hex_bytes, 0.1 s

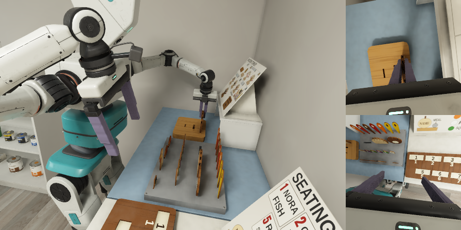R -107 250 468, 22 95 21, -20 25 -95, 128. L 210 463 1129, 5 97 25, 99 -1 -17, 10. Base. Camera 531, 3 39 92, 100 -7 0

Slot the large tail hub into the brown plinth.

800800800800800800000800800800800800800CB9800800800
